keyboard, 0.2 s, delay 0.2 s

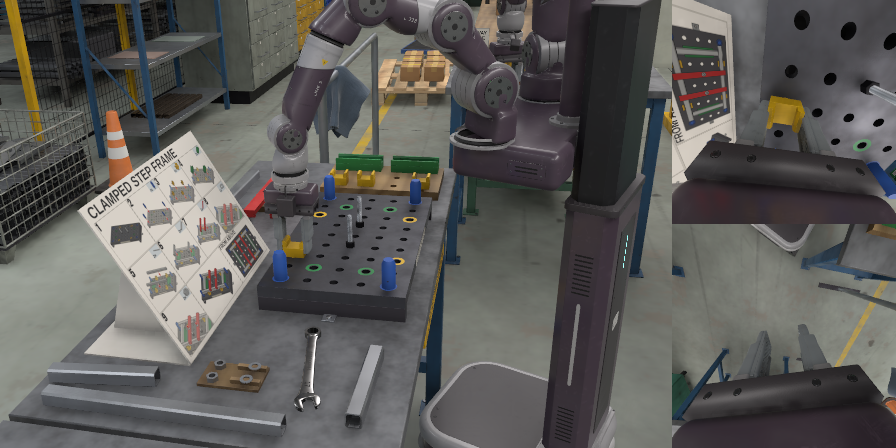R 455 463 1942, 0 100 0, -99 0 -13, 40. L -101 593 1247, 0 100 0, 97 0 -22, 41. Base. Camera 643, -1 40 91, 100 3 0

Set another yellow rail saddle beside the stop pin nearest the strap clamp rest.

L> r1 z14
